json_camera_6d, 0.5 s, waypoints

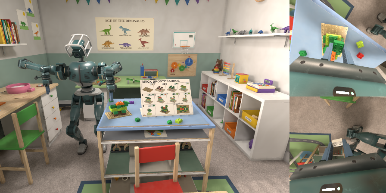R -881 -39 1587, -2 95 30, -31 -29 91, 30. L -264 19 1370, -1 95 32, -36 -30 88, 30. Base. Camera 584, 0 -95 -31
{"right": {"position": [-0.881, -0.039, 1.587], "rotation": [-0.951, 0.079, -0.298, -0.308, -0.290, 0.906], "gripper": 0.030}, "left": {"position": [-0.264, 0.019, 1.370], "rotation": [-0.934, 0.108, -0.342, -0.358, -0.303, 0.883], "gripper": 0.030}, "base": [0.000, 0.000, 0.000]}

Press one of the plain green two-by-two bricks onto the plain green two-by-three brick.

{"right": {"position": [-0.882, -0.039, 1.588], "rotation": [-0.951, 0.079, -0.297, -0.307, -0.291, 0.906], "gripper": 0.000}, "left": {"position": [-0.257, 0.036, 1.360], "rotation": [-0.911, 0.126, -0.393, -0.412, -0.289, 0.864], "gripper": 0.000}, "base": [0.000, 0.000, 0.000]}
